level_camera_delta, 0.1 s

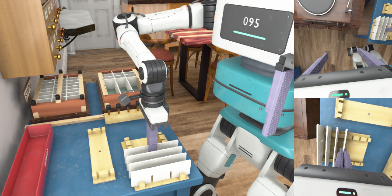R 16 482 569, 0 100 -1, -28 1 96, 3. L 246 234 270, 0 100 0, -49 0 87, 128. Base. Camera 1263, 0 47 88, 100 0 0

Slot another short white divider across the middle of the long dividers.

R500492500500500500497 L500500500 B500500500
